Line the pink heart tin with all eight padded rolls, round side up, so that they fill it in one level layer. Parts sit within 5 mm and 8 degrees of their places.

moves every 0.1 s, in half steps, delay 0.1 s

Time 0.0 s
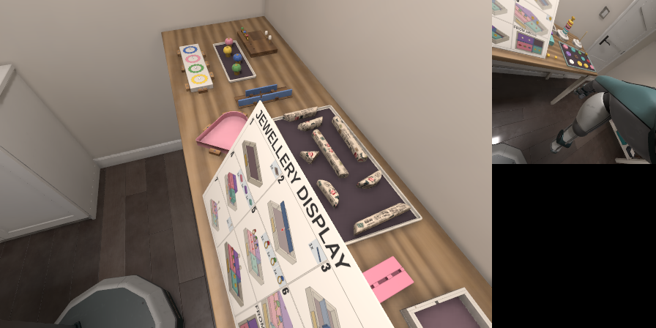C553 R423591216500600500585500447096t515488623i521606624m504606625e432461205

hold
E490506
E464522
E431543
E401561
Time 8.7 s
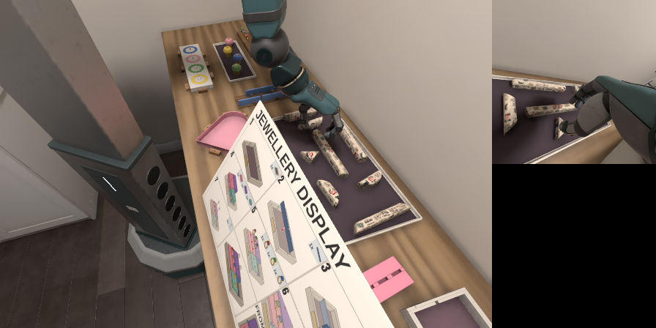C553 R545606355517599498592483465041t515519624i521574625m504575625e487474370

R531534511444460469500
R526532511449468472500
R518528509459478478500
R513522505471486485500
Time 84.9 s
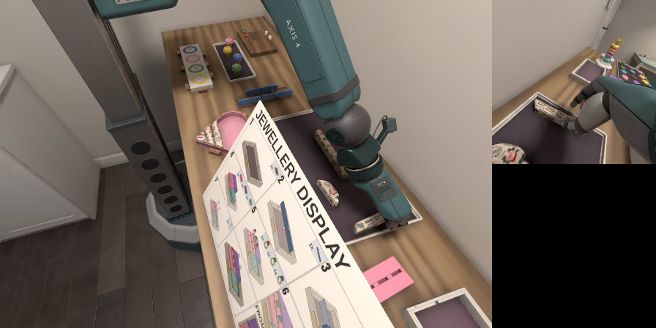C553 R573618302533594513537500407017t515525625i515569625m506544574e495511364

R505530503
R500522500
R500514500
hold
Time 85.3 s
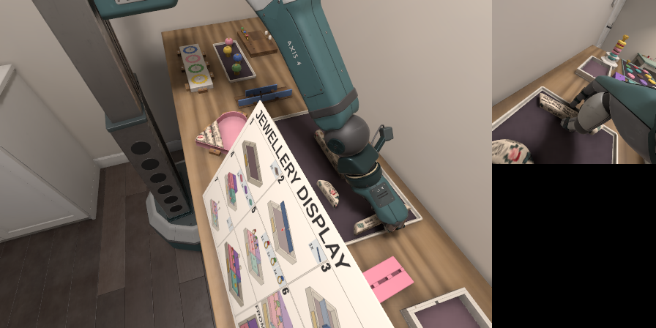C553 R574624303532594514538500407017t515525625i515569625m506544574e495517365

R500502500
hold
hold
Rt500507500i500495500
hold
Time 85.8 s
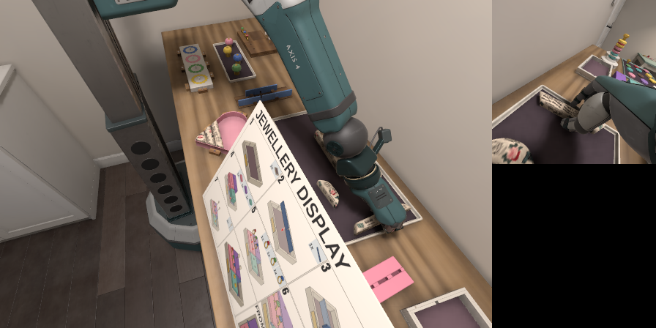C553 R574624303533594514538500407015t515526625i515568625m506544574e495517365

Rt500507500i500495500
Rt500506500i500495500
Rt500502499i500498499
Rt501506498i501494498m500500498
R500498500t501508497i501492497m500500497
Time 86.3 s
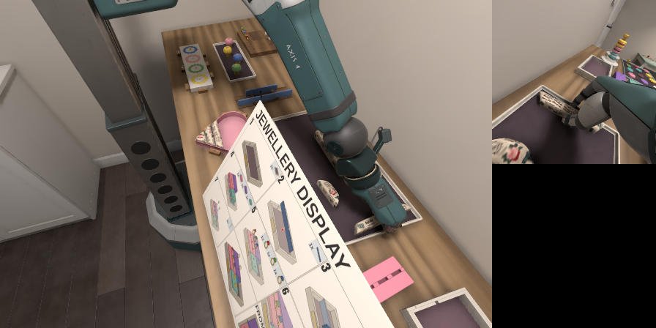C553 R574624303533594514538500407008t515531625i515564625m506544574e495517365

R500490500
R500478500m500500497
R501464502m500500497
R501454502m500500497
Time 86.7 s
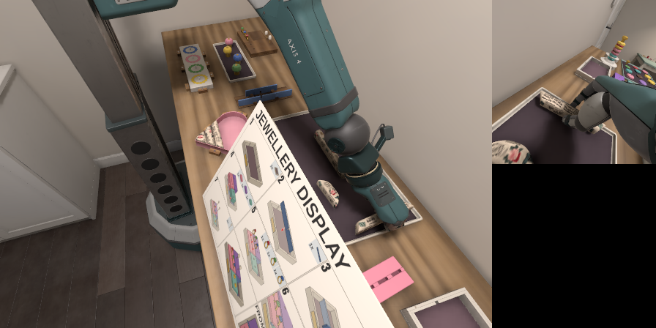C553 R574620303533594513538500407007t515531624i515563625m507544570e495513365

R500452500m500500497
R500456500
R500468500m500500497
R500480500
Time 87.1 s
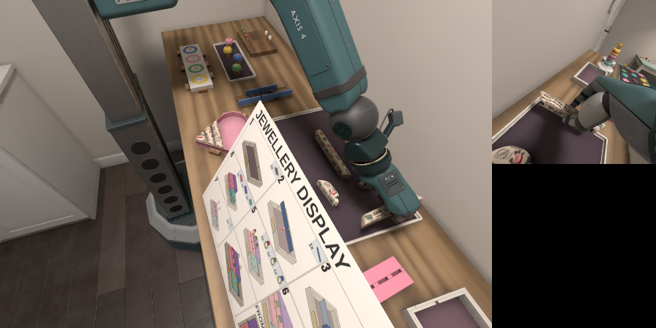C553 R574611302533594513538500407007t515531624i515563625m507544567e495504365

R500492500m500500497
R500496500
Rm500501497
hold
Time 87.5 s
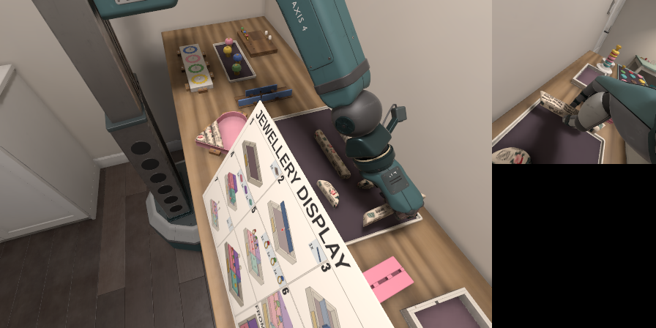C553 R574610302533594514538500407007t515531624i515563625m507544564e495503365

R497498505
R481490525500498500500
R459480551
R440470576500498500500
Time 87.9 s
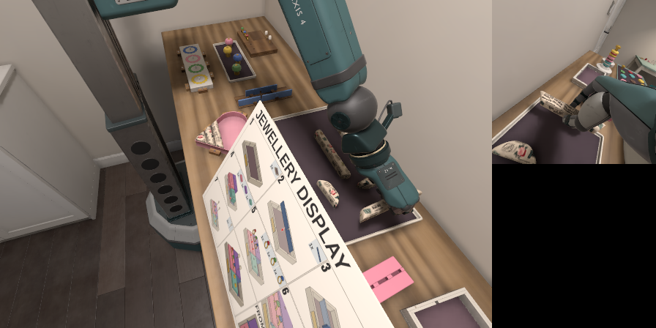C553 R571609306532594513538500408008t515532624i515563625m507545563e495500365

R428466590500496500500
R423464596
R423464596501496502500
R430468590501496502500
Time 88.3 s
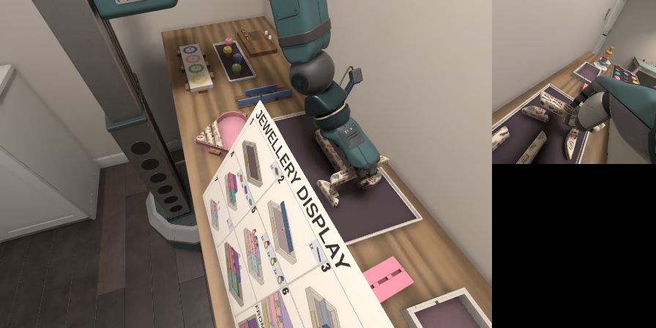C553 R554601326533594514541499409008t515532624i515563625m507545562e492475370

R439472578501496502500
R456478560500496500500
R472486543
R486494523
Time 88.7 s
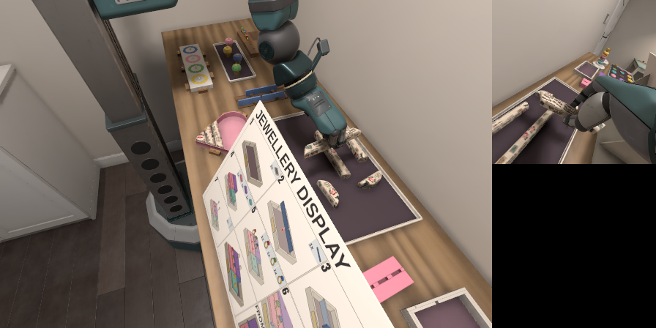C553 R544596339532594514543499410008t515532624i515563625m507545562e489466375

R494498508
hold
R500500500501500502500
hold
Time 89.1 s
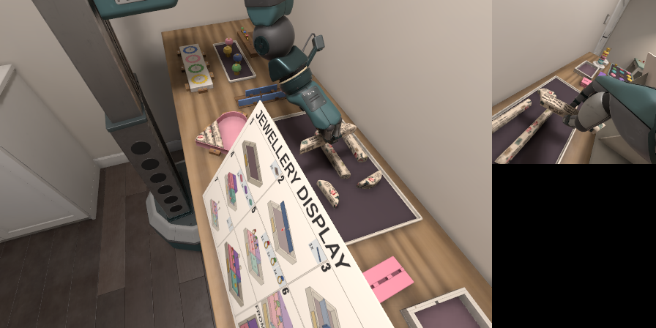C553 R543596340532594514543499410008t515532624i515563625m507545562e489465375

hold
R500500500500500500500
B499500504
B497500512
B495500522
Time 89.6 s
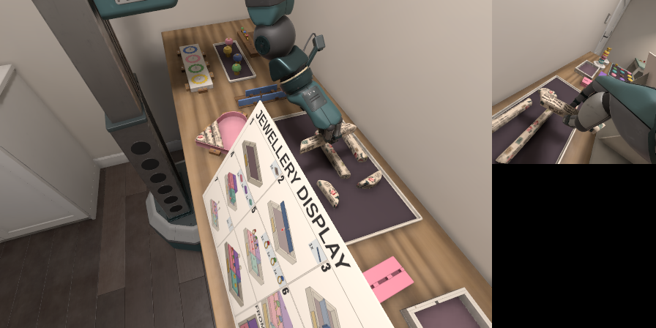C553 R544596341531594515544500410008t515532624i515563625m507545562e489465376

R501498502 B493500531
B491500540
B489500548
R500500500 B487499555
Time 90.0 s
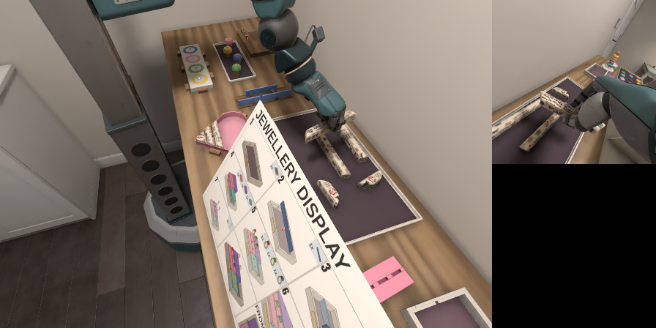C553 R548596354530594518554500416008t515532624i515563625m507545562e490465382

B485499562
R500500502 B484499568
B483499573
B482499578
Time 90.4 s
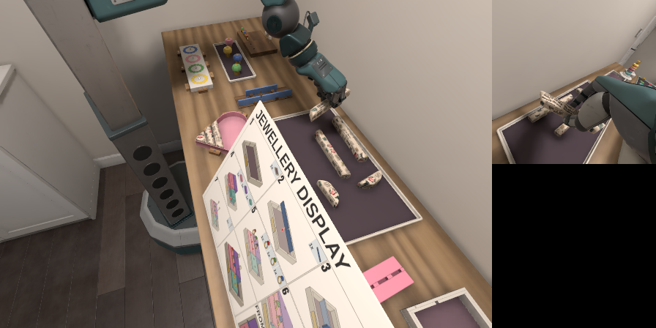C553 R552596373526594523567500425008t515532624i515563625m507545562e490465390

B481498582
B480498586
B479498587
Rt499508498 B479498587
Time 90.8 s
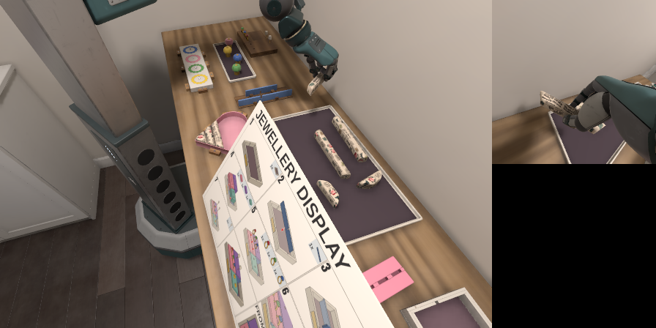C553 R550596406519594529584500446008t515532624i515563625m507545562e486465407

B480498587
R499500502 B480498586
B480498583
B481498580
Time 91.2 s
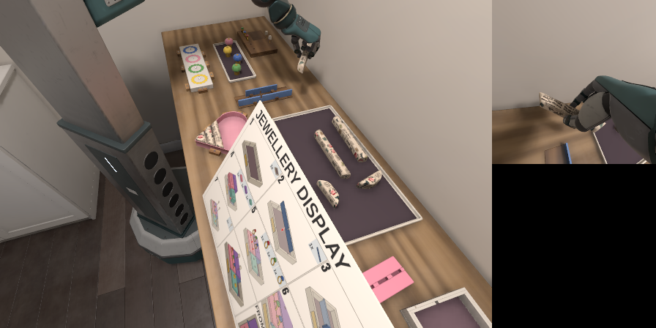C553 R542596435511594533595500468008t514532624i515563625m507545562e479465420

B482498576
B483498571
R502500501t502508498i501492498 B484499565
B486499558
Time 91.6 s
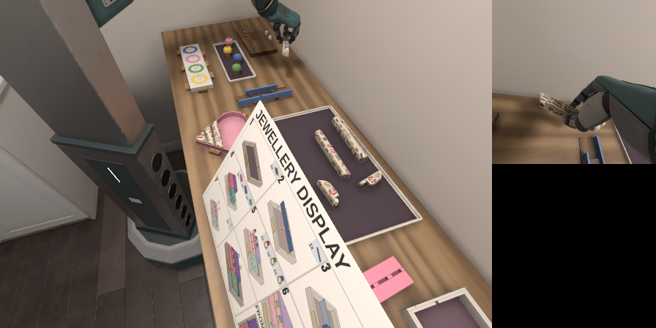C553 R530596455505594535599500487008t514532624i515563625m507545562e472465427

B488499552
R500500500 B490499545
B491499536
B493499528
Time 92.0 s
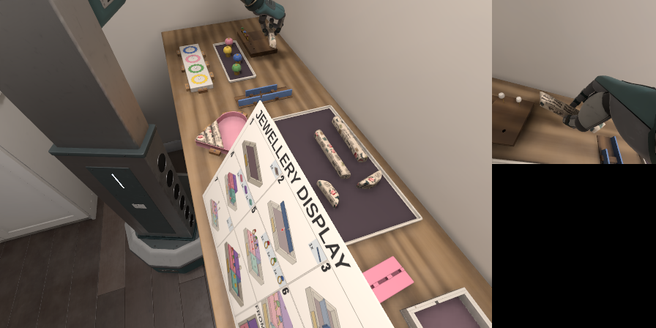C553 R518596469500594535600500502008t514532624i515563625m507545562e464465434

R501500499 B495499519
B498499510
R500500500 B497499504
B492499502
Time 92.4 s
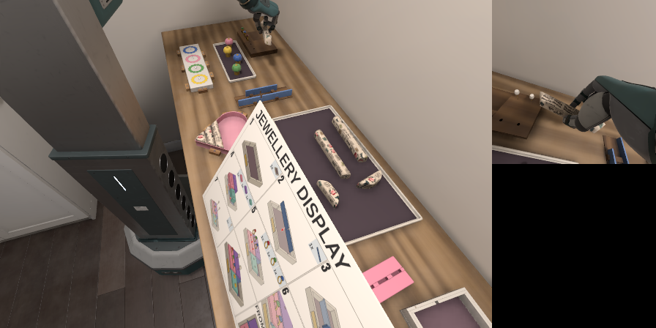C553 R515596472498594535600500506008t514532624i515563625m507545562e462465435

B482499503
B472499504
B462499505
B454500505
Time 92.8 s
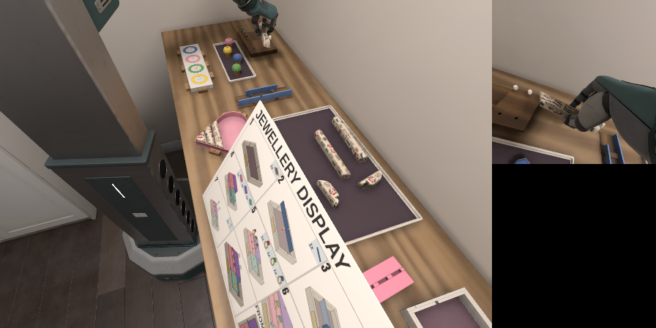C553 R513596464498594535600500508008t514532624i515563625m507545562e461465426

B446500507
B440499510
B435499513
B432499512
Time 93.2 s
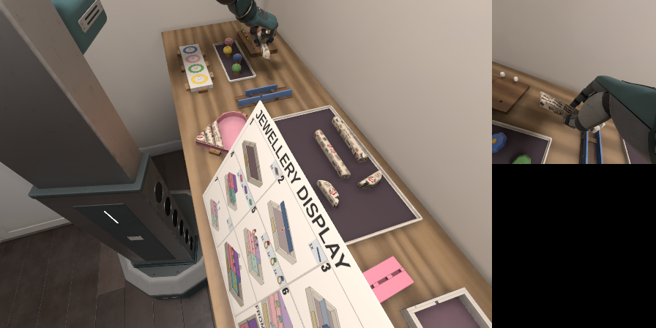C553 R511596443496594535599500511008t514532624i515563625m507545562e461465403

B429499512
B428499513
B428500513
B431500513
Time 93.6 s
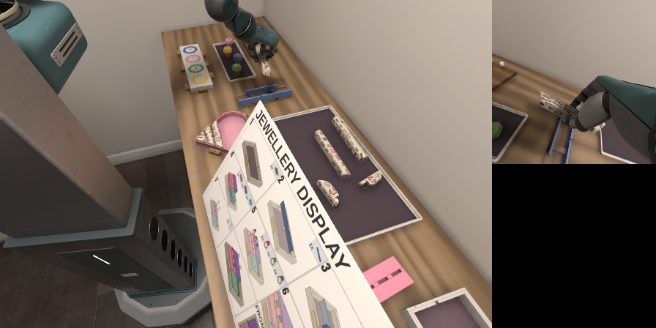C553 R510596421495594535599500515008t514532624i515563625m507545562e461465383

B435500513
B439499513
B444500512
B452500510
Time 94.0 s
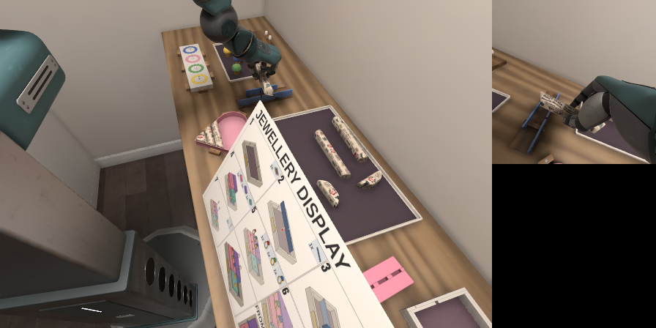C553 R509596396494594534598500519008t514532624i515563625m507545562e462465352

B460500508
B469500508
B478500505
B489500503
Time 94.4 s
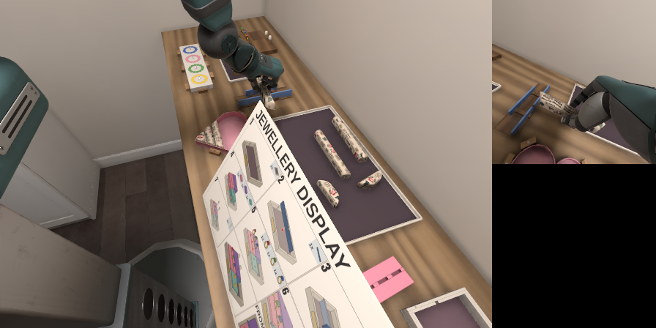C553 R509596385493594534598500521008t514532624i515563625m507545562e463465341

hold
hold
R477518493499498498500 B500500500
R453536480499496498500
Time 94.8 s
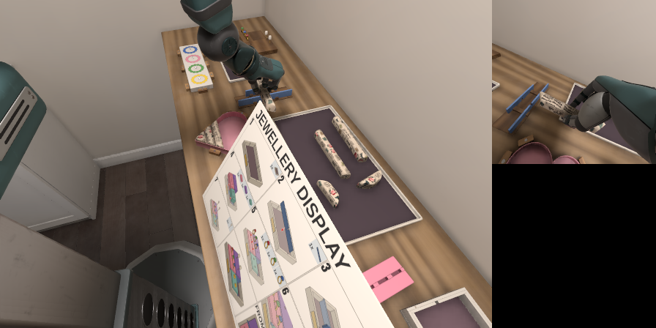C553 R508597383493594534598499521008t514532624i515563625m507545562e463465339

R430552470501494497500
R420560469501492497500
R422562472501492497500
R433556475499494498500
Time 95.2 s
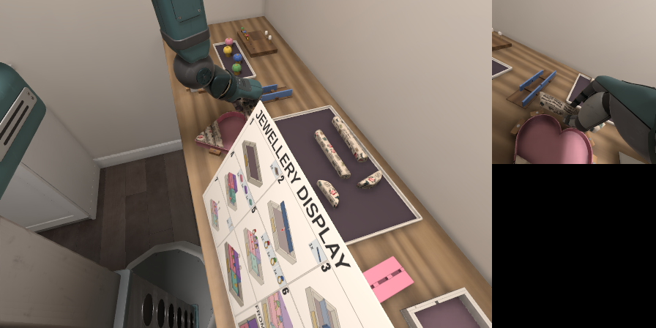C553 R493609376494594534597497526008t514532624i515563625m507545562e465474344

R451546481500494500500
R468534486
R484518493500498500500
R495506499
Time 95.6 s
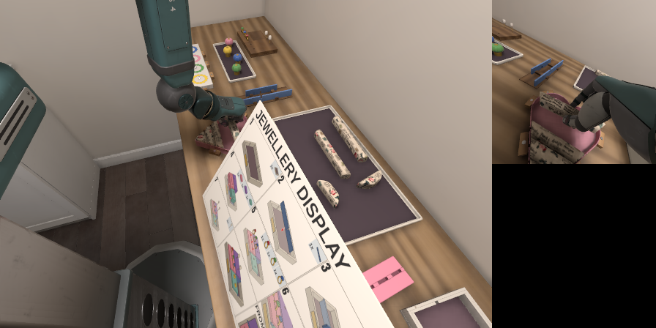C553 R486616373493594533596497528008t514532624i515563625m507545562e466480346

hold
hold
R500510500501502502500
R501522497502504503500
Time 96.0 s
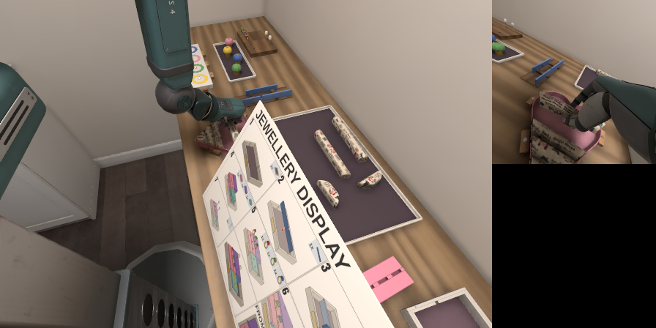C553 R485617373493594534596497528008t514532624i515563625m507545562e466482347

R501528497
R502528499
R499524498
R499520498
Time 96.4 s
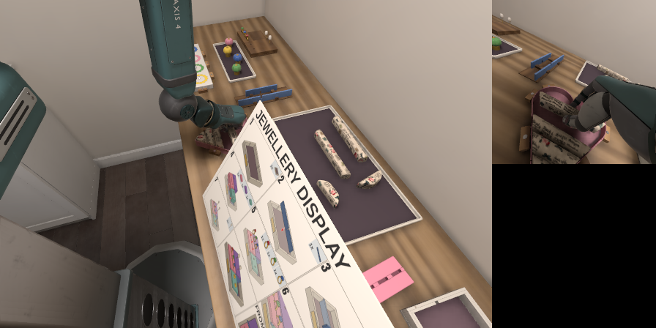C553 R485623373492594534596498527008t514532624i515563625m507545562e467487348

R499514498
R497510499
hold
R497502499
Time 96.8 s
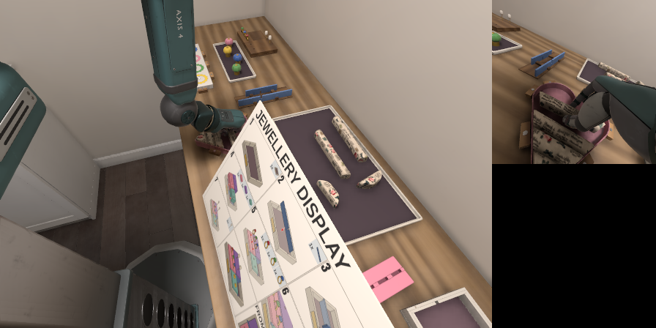C553 R485625373492594534596498527008t514532624i515563625m507545562e468490348

hold
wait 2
Rt501504499i501496499
Rt501500500i500499500
Rt500498500i500502500
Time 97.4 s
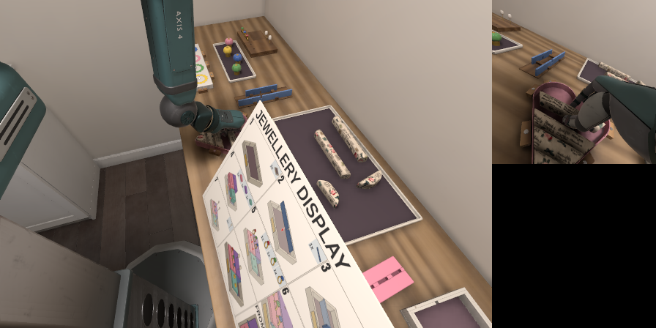C553 R485625373492594534596498527008t515531624i515564625m507545562e468490348

Rt500498500i500503500
Ri500502500
hold
R500496500t500498500i500499500m500499504
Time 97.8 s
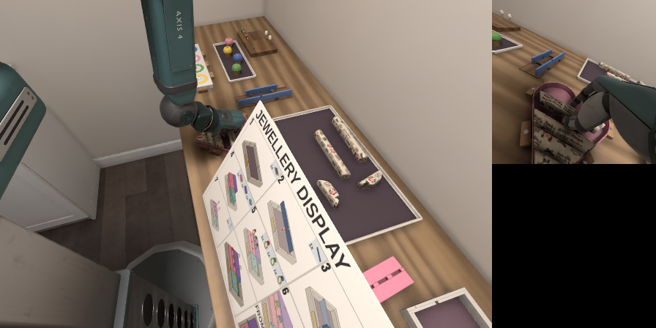C553 R485625373492594534596498527012t515529624i515566625m507545562e468490348

R500488500i500499500m500498507
R500482500i499500500m500498508
R499478498i500501500m500500506
R499480498m499500505
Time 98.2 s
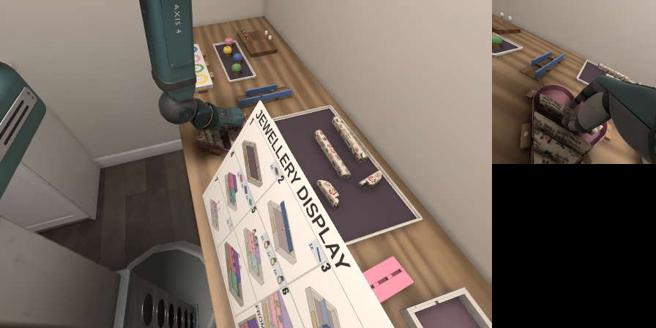C553 R485622373493594534596498527012t515528624i515566625m507543570e467487348

R500484500m499501503
R500492500
Rm500500502
Rm500500501
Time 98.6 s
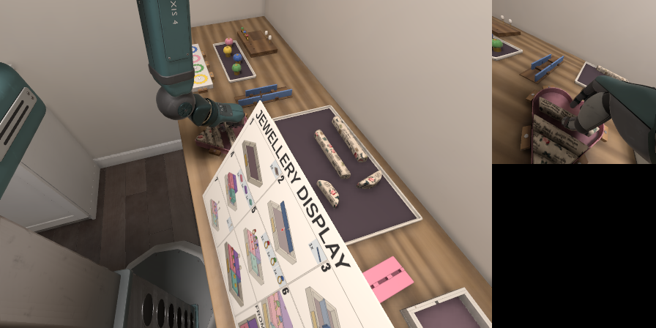C553 R485620373492594534596498527013t515527624i515567625m506543574e467484347

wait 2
R532498511500504500500t501489500i500510500
R564500520500506500500
R565500519500506500500
R547502511500506500500
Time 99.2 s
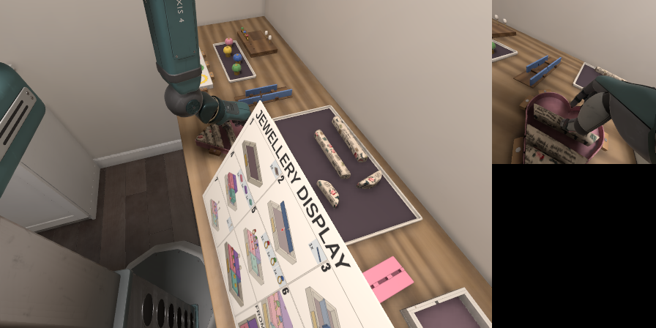C553 R493620375493594535597498524026t515519624i515575625m506543574e468484345

R526508505
R510516501
R502520499500500500500
R497520499
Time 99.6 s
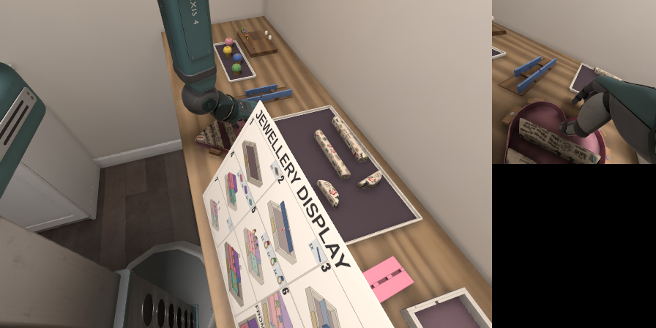C553 R498622376494594535597498522028t515517624i515577625m506543574e469486345

R486514497500498500500
R477506493
R474502492500498500500
R480500494500498500500
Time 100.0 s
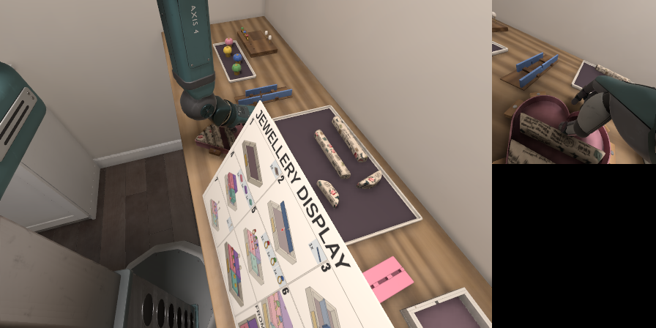C553 R495625376493594535597498523028t515517624i515577625m506543574e469489346

R486502497
R493500500
R498496501
R503486501
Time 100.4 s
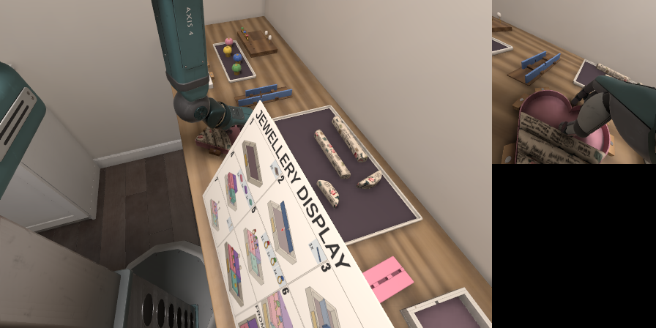C553 R492625375493594535597498524028t515517624i515577625m506543574e469489346

R503470501
R503456501
R500452500
R500458500
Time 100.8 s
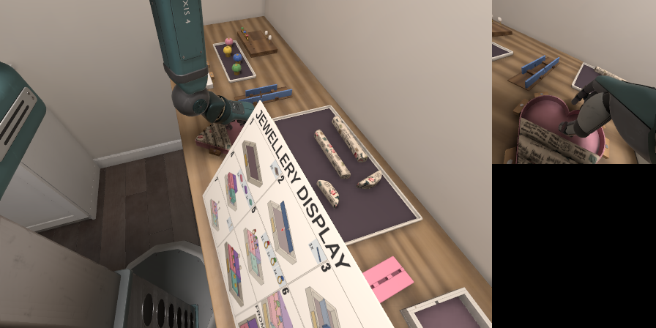C553 R493619375493594535597498524028t515517624i515577625m506543574e468483345

R500470500
R500482500
hold
R501498502
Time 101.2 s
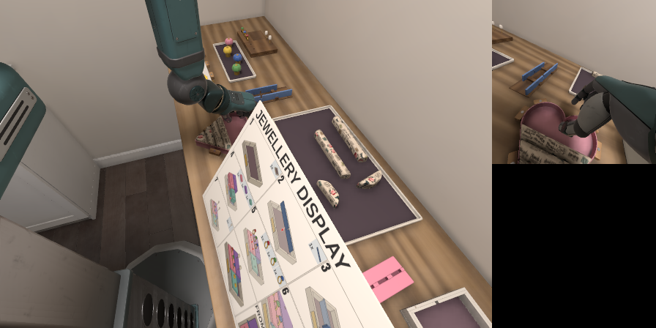C553 R493612375493594535597498524028t515517624i515577625m506543574e466477344

hold
hold
R500464500t500506500i500495500
R499430498
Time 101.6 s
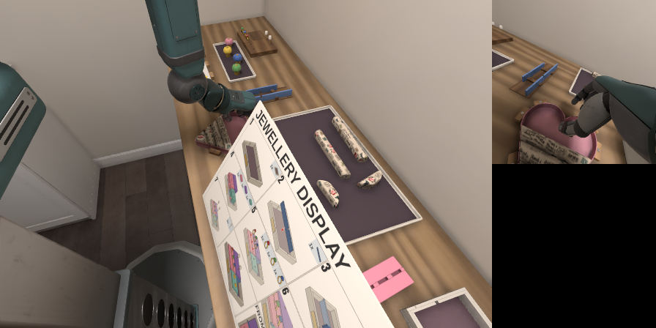C553 R493610375493594534597498524027t516517624i515576625m506543574e465474343

R499426498
R497446499t500504500i500495500
R501470502t500501500i500498500
R501490502t500505499i500494499m500500498
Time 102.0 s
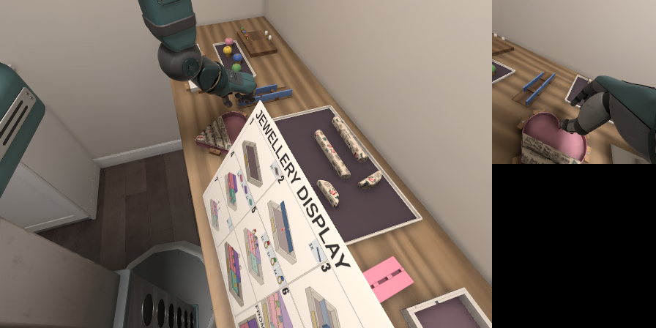C553 R493598375493594535597498524019t516523624i516571625m506543574e461463340

Rt500501500i500498500m500501500
Rt500505499i500495499m500500499
Rt499500500i500499500m500500501
Rt499498500i499501500m500500501 B507500499
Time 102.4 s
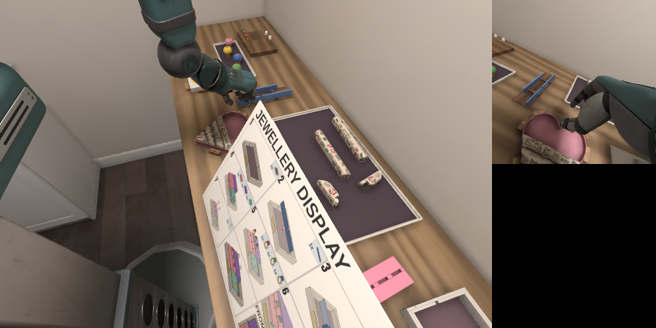C553 R493598375493594534597498524013t516527624i516567625m506543573e461463340

Rt500501500i500498500 B519500497
Rt500499501i500501501 B534500495
B546500494
B556500493
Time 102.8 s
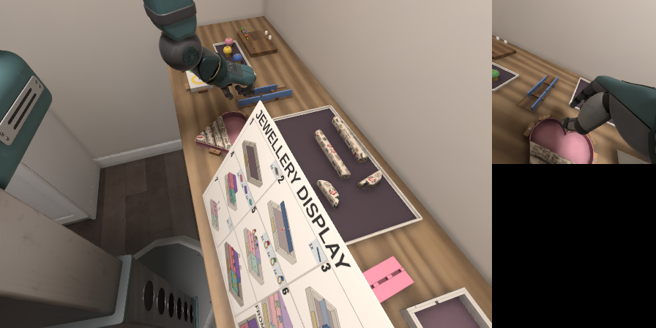C553 R492598383493594535597498523015t515526624i516568625m506543574e460463346

B562500491
B564499491
B562499491
B557500493
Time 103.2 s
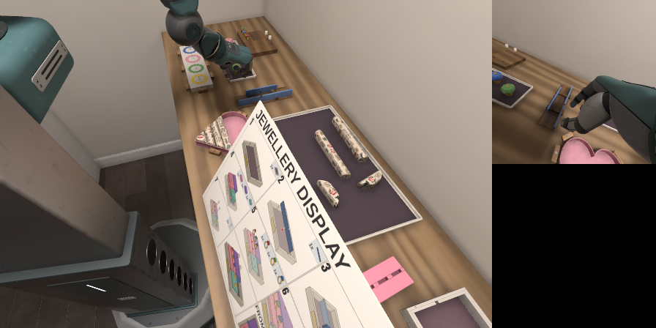C553 R491598410494594535598498520016t515525625i516569626m506544574e458463376

B549500495
B537500494
B524500495
B510500498
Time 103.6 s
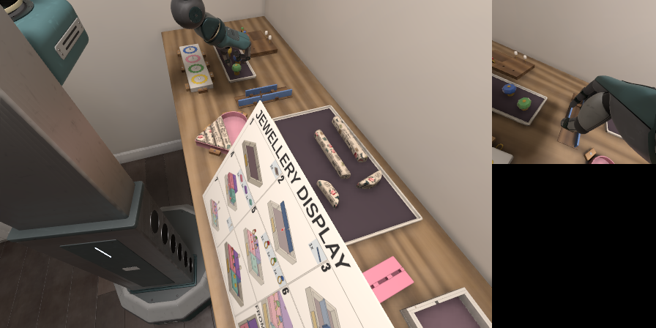C553 R491598425495594534598498519016t515525625i516569626m506544574e457463391

hold
hold
hold
hold
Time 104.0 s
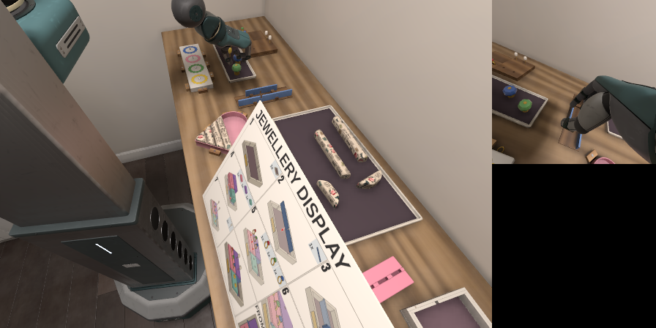C553 R491598425495594535598498519016t515525625i516569626m506544574e457463392

R520504476495502496500
R544508448489502495500
R566514423484504494500
R578518413483504492500
